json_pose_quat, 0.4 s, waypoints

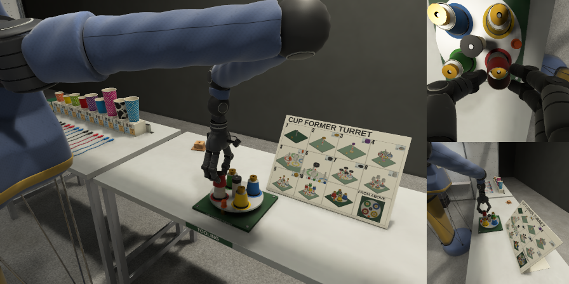R 574 -391 142, -1 -1 -100, -100 5 1, 35, tips 0 -30 177, 15 28 178, -15 28 178. Base. Camera -248 -944 710, 75 53 -40, 57 -82 -2
{"arm": {"position": [0.574, -0.391, 0.142], "rotation": [0.007, 0.690, -0.724, 0.001], "gripper": 0.035, "thumb": [0.000, -0.030, 0.177], "index": [0.015, 0.028, 0.178], "middle": [-0.015, 0.028, 0.178]}, "base": [0.000, 0.000, 0.000]}

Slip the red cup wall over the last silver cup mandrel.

{"arm": {"position": [0.574, -0.391, 0.100], "rotation": [0.007, 0.690, -0.724, 0.000], "gripper": 0.033, "thumb": [0.000, -0.028, 0.176], "index": [0.015, 0.026, 0.178], "middle": [-0.015, 0.027, 0.178]}}
